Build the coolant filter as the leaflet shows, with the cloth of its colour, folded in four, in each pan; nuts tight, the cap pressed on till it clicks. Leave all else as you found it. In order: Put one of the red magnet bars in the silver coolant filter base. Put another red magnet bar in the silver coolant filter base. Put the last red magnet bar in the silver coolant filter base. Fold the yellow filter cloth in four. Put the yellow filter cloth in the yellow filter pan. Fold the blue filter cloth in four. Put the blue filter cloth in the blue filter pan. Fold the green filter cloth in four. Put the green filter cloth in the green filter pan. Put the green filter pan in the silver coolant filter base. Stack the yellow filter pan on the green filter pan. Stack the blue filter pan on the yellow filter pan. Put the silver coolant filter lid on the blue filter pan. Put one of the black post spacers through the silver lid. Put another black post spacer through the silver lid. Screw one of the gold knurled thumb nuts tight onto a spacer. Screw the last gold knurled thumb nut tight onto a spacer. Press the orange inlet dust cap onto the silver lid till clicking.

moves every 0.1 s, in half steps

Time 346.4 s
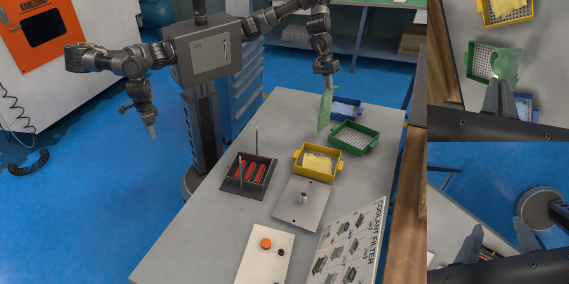C539 R417689498500600500458500591048e361610520 L617689560522594474439534571004e616600633

R504500499 L521500546502492499500 B500500481
R504500499 L520500544500492500500 B500500481
L520500542500492500500 B500500482
R502498499 L519500540500492500500 B500500483
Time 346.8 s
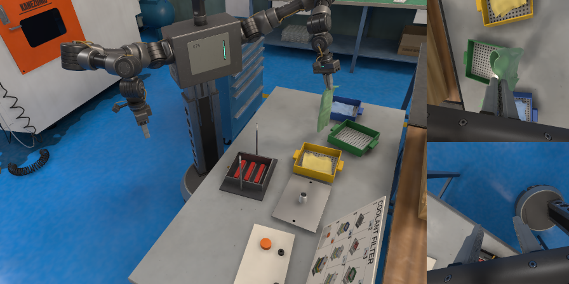C539 R410689501500600500463500593048e356609526 L618689560522594474439534571004e619603633

R504498499 L519500538500492500500 B500500484
R506500498500498500500 L516500537500494500500e505506536 B500500485
R506500498 L517500532502494499500 B500500486
R504500499 L514500531502494499500 B500500487
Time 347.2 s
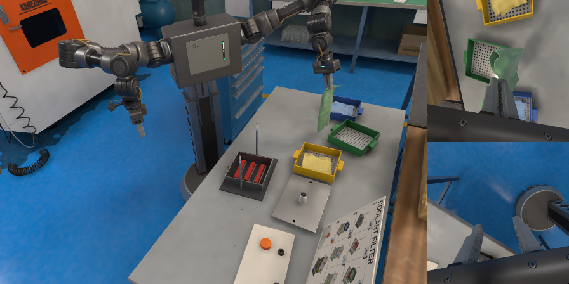C539 R406689503500600500465500594048e352609530 L618689561522594474439534571004e620604634

R503500497 L514500529500494500500 B500500488
R505500496500498500500 L514500529500494500500 B500500490
R508500498 L513500527500494500500 B500500492
R508500498 L512500524500496500500 B500500493
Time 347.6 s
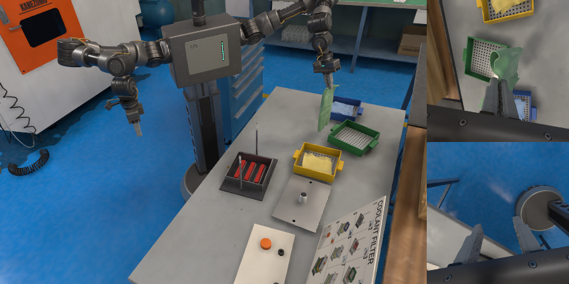C539 R402689505500600500468500595048e350609533 L618689563523594474438534570004e622607635

R506500498 L511500520 B500500493
R504500499 L507500515500498500500 B500500494
R504500499500498500500 L504498513500496500500 B500500496
R505500496 L504500513
